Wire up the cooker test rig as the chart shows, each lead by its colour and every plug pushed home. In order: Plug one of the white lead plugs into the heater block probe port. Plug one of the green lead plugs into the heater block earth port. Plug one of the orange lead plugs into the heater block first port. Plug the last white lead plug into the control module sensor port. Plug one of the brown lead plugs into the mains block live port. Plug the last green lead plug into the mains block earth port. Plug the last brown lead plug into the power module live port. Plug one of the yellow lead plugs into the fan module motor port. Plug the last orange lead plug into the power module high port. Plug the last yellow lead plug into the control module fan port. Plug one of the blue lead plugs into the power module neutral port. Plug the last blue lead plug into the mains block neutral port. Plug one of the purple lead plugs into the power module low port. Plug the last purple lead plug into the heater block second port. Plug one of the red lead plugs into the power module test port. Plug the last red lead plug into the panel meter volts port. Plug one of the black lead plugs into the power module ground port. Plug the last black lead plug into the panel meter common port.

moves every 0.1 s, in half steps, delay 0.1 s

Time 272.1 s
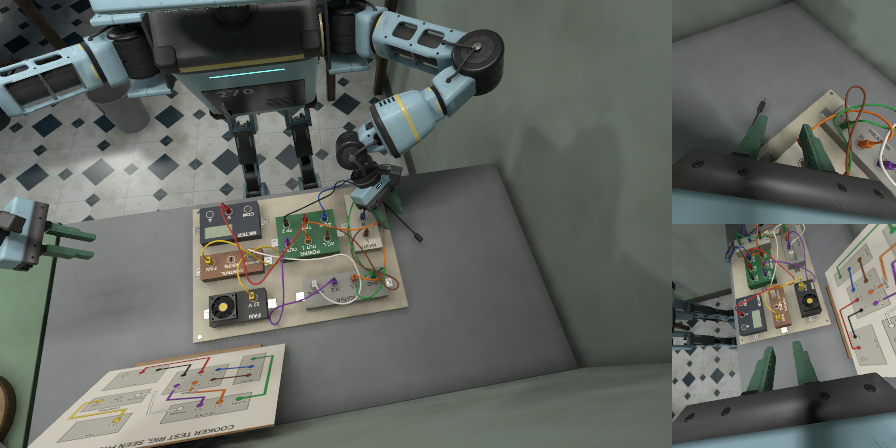C566 R383660310557582509516500401025e320636372 L536708345549571451429501430046e572635400

L500546498495520497500e518556516
L500538498e509544504
L500526500e502528500
hold
hold
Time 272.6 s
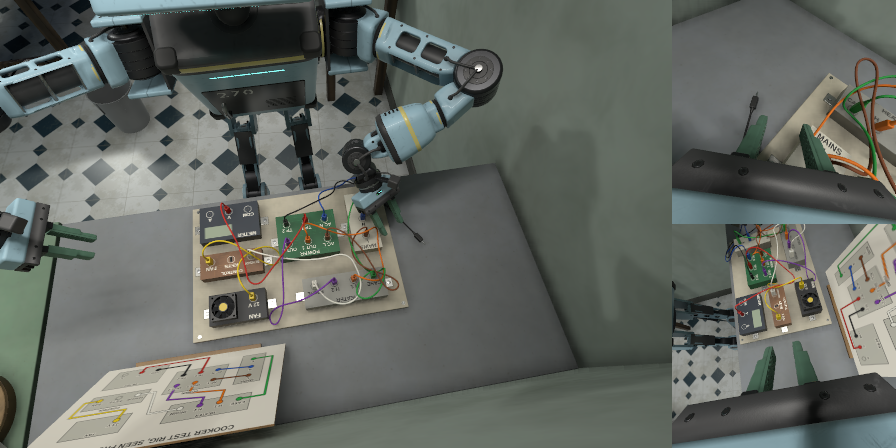C566 R383660310557582509516500401025e320635373 L536715344546570445423500436046e575645402

hold
hold
L526500498
L553506498e533522554
L576522498
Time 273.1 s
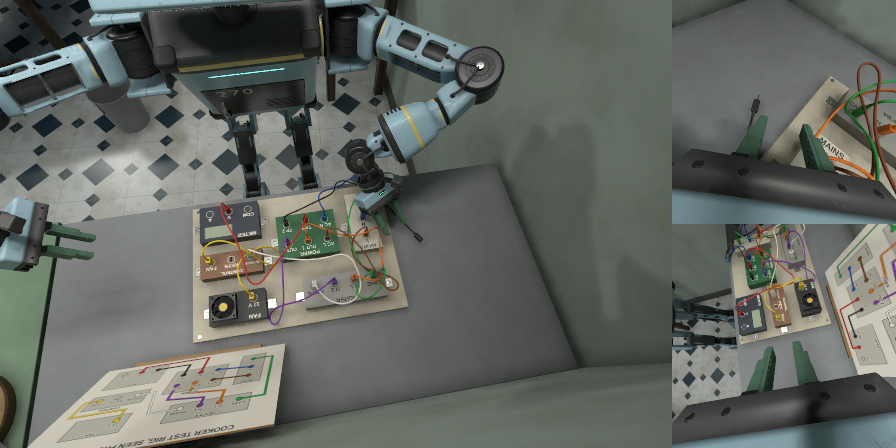C566 R383660310557582509516500401025e320636373 L541716344546570445423500436046e578647408

L582538501
L566538499500502500500
L541532500e515526536
L521518501
hold
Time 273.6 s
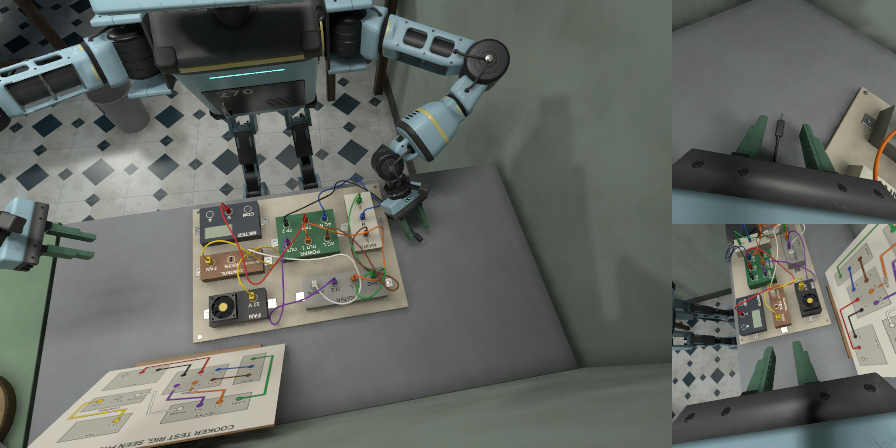C566 R383660310557582509516500401025e320636372 L556724344545570445422500437046e584653419

hold
hold
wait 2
L500502498500500500479
L501506498
L501508498
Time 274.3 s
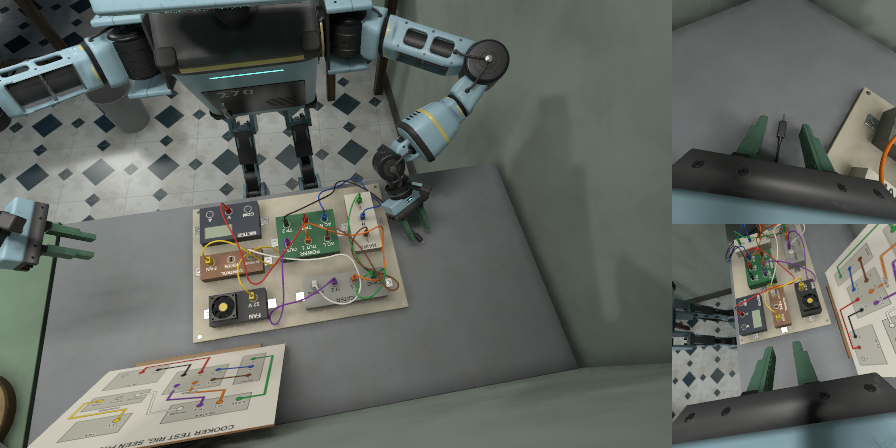C566 R383660310557582509516500401025e320636372 L556725344545570445422500437031e584653419

L501510498
L501510498
L502510500
L502510500
L500510500
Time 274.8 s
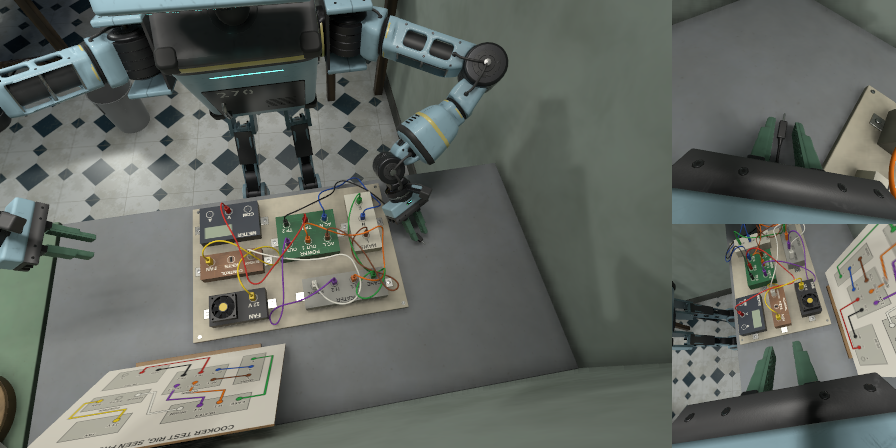C566 R383660310557582509516500401025e320636372 L556727343545570445422500437025e584654418

L500510500
L500508500
L500508500
L500510500
L500510500
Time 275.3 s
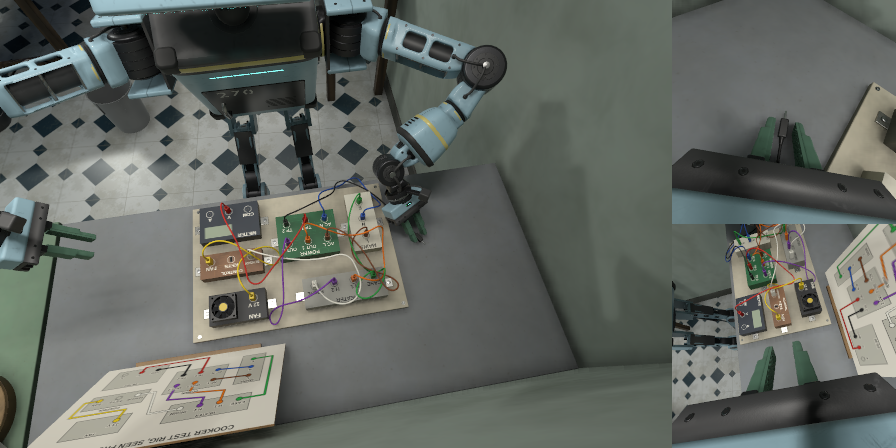C566 R383660310557582509516500401025e320636372 L556730343545570445422500437025e583655418

L500510500
L500500500
hold
hold
hold
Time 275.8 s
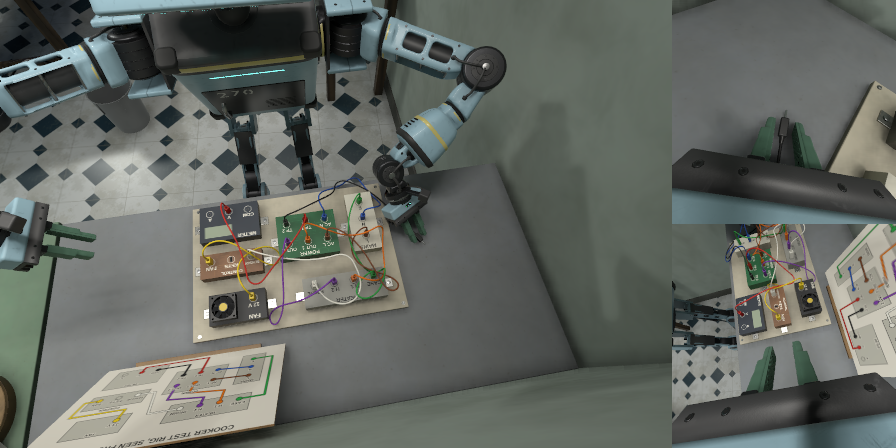C566 R383660310557582509516500401025e320636372 L556730343545570445422500437025e583655418

hold
hold
L500500500500500500475
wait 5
L500498500
L500484500
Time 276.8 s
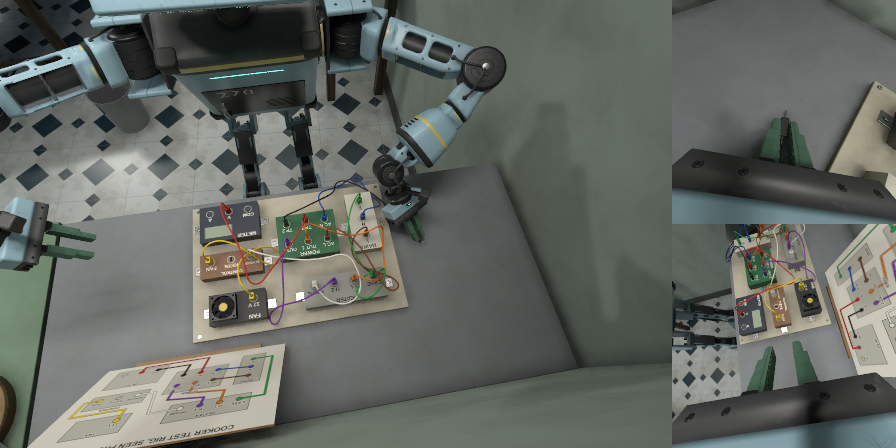C566 R383660310557582509516500401025e320636372 L556730343545570445422500437011e583655418

L500466500
L500452500
L500446500
L500462500
L500484500
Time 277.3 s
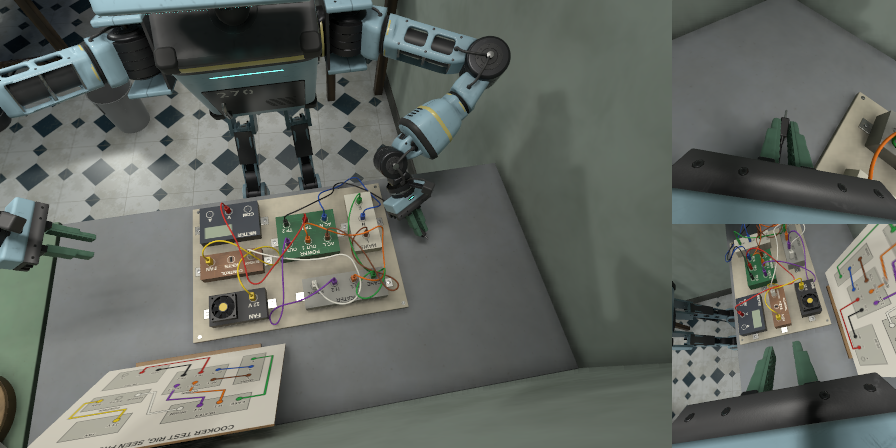C566 R383660310557582509516500401025e320636372 L556719344545570444422500437011e585651421

hold
hold
L488472503507494504500
L473444506513488511500
L457424508519482518500e487458472
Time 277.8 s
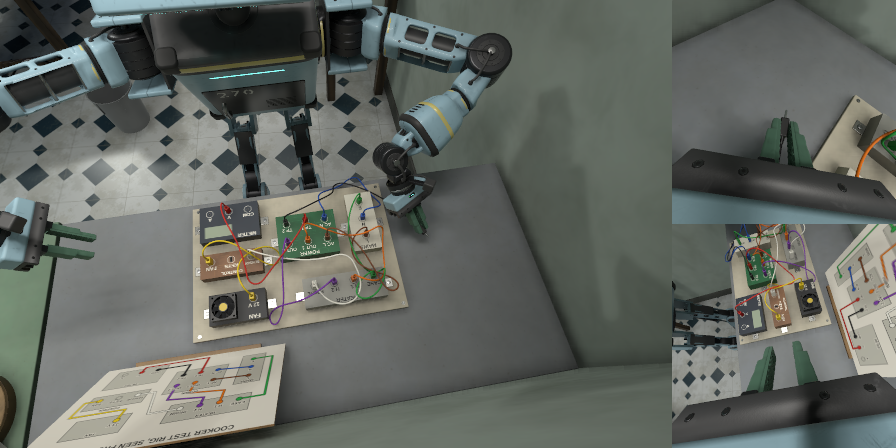C566 R383660310557582509516500401025e320636372 L554713344545574450425500434011e584649420

L444420513524478523500e480450460
Re500502500 L426426516527476526500e473450449
L410442519527474528500e465458440
L398462520526472533500e463468439
L388482523525470535500e458482436
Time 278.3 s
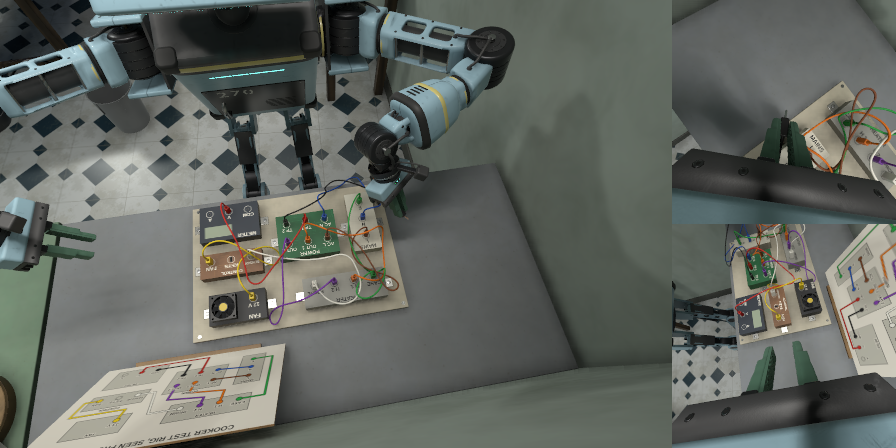C566 R383660310557582509516500401025e320636372 L533696349532592477441500419011e577637407

L382496522523470538500e461496441
L381500520522470540500e465502449
L381504520520470542500e469510456
L379504519517470543500e473516463
L377504519515470544500e476518469
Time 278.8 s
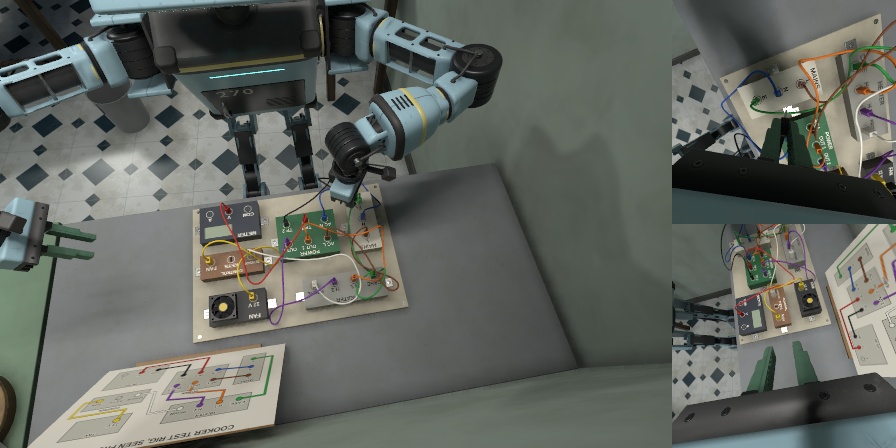C566 R383661310557582510516501401025e320636372 L502696354500600500465500406011e568638394

L377500517513468544500e479524472
L378498515511470545500e482528476
L378500515507470546500e483528479
L380498512504470544500e485530481
L379496510502472545500e476530477
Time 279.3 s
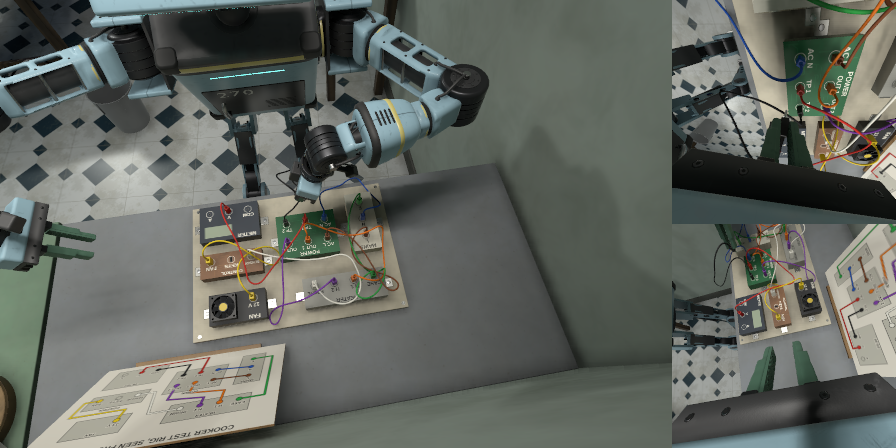C566 R383660310557582509516500401025e320636372 L470695359461592503492500400011e562644387

L379500510501474541500
L381500510497474540500
L389520510496476536500
L405536508495480532500
L442558508497488521500e479558489
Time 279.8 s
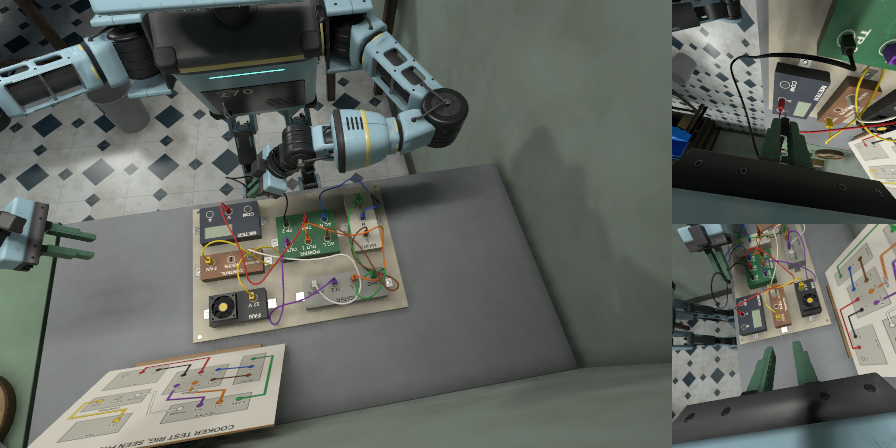C566 R383660310557582509516500401025e320636372 L440698361434574490514500401011e553655379

L479574505498494511500e492552500
L498566500
L502548500
L500524500
hold
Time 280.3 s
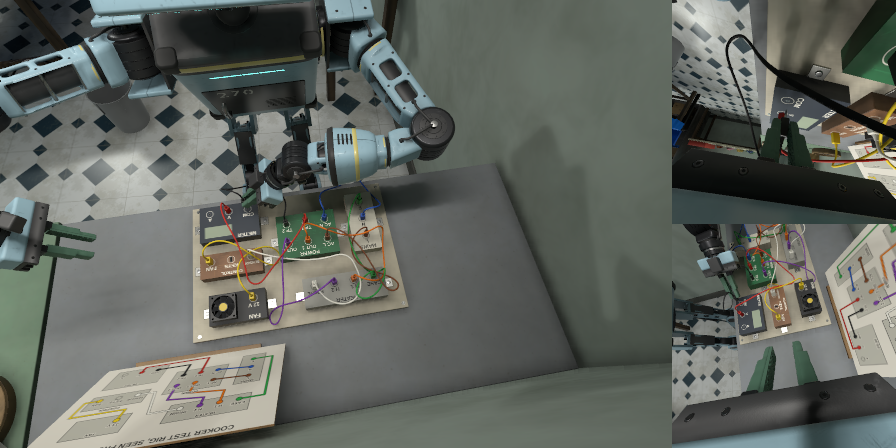C566 R383660310557582509516500401025e320636372 L438712361430571488517500401011e552665380

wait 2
L500502500
L500504500500500502500
L502506500
L502508500
L500508500
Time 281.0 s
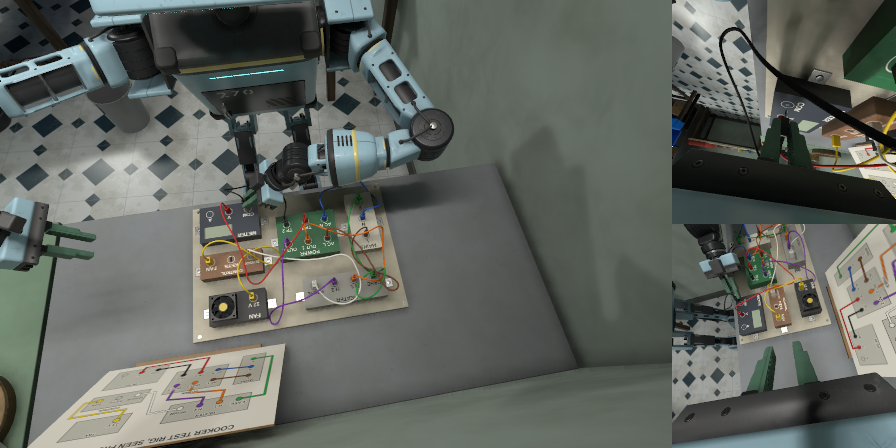C566 R383660310557582509516500401025e320636372 L438713361430570488517500401011e552666380

L500508500
L500508500
L500510500
L500510500
L500510500
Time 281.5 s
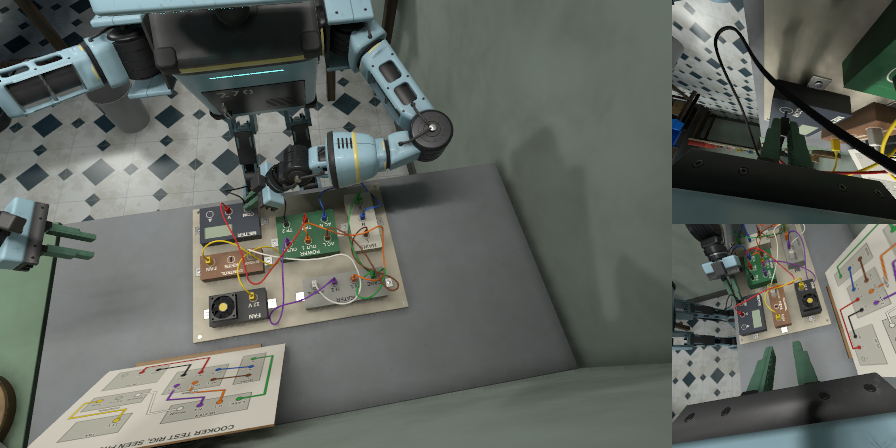C566 R383660310557582509516500401025e320636372 L438715361430570488517500401011e552667381

L500512500502502500500
L500514500
L500514500
L500516500
L500518500
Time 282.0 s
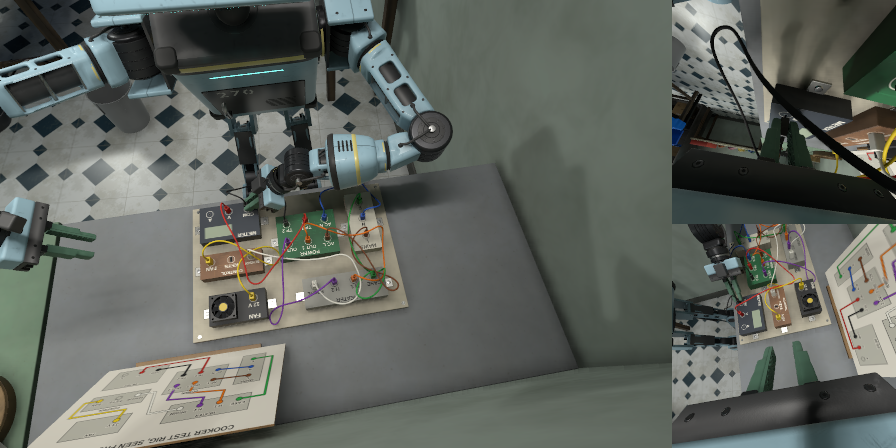C566 R383660310557582509516500401025e320636372 L438717361429570489516501401011e552668381

L500520500
L500524500
L500522500
L500524500
L500528500
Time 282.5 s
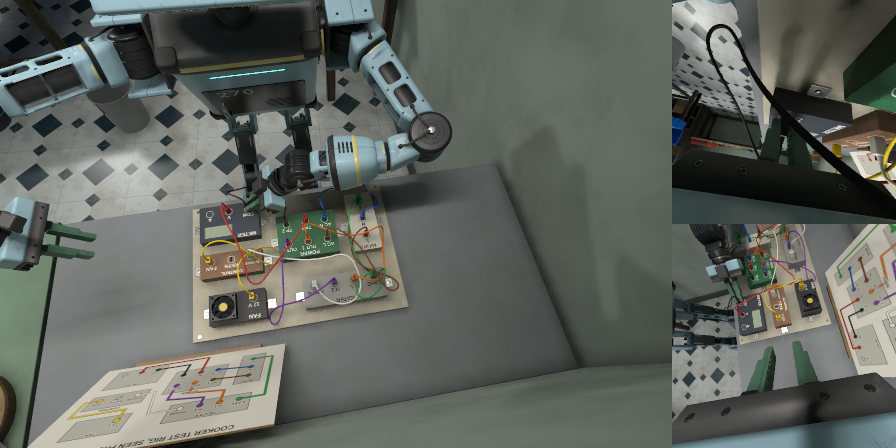C566 R383660310557582509516500401025e320636372 L438718361429569489516500401011e552669381

L500500498501500498500
L500500500
hold
hold
hold
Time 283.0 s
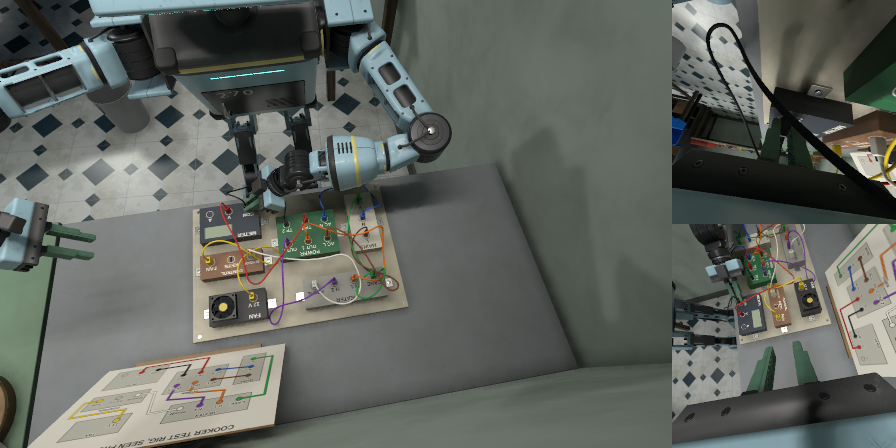C566 R383660310557582509516500401025e320636372 L438718361429570489516501401011e552669381

hold
L500500500500498498514
hold
hold
hold
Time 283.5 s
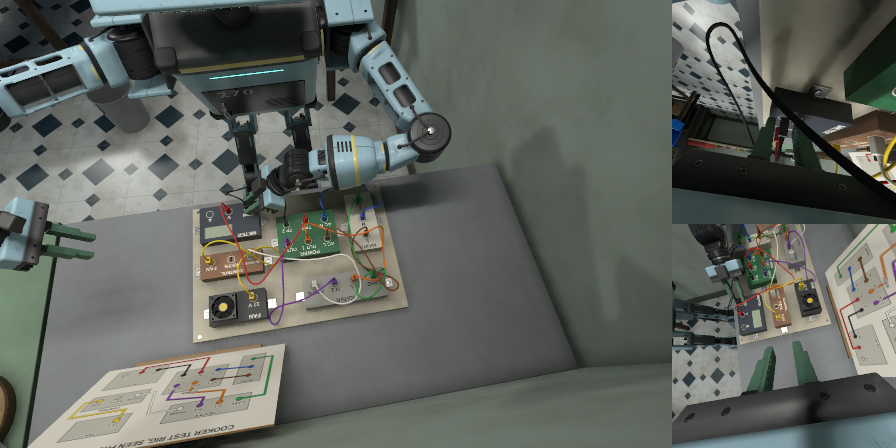C566 R383660310557582509516500401025e320636372 L438718361430570488517500401025e552669381

L504498501
L515486503
L532468505
L553446508
L566426509
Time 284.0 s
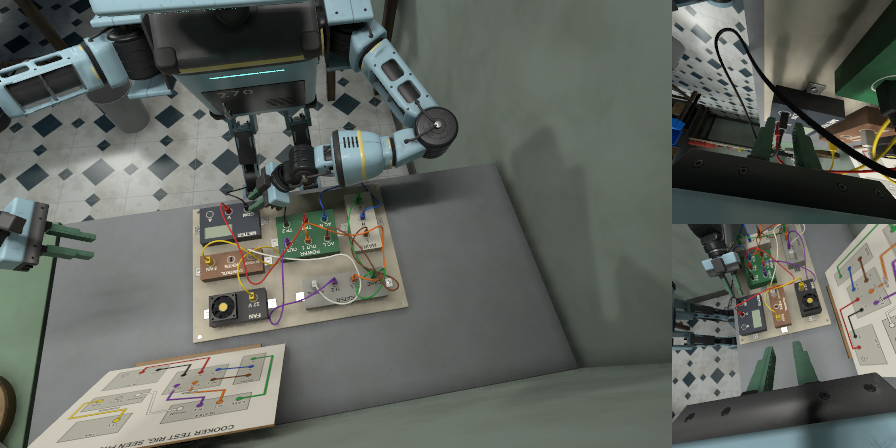C566 R383660310557582509516500401025e320636372 L444712362430570488517500401025e558664385

L563414507
L551408506e544438537
L536406506e532440529
L523408503e519450520
L511420502e509460510
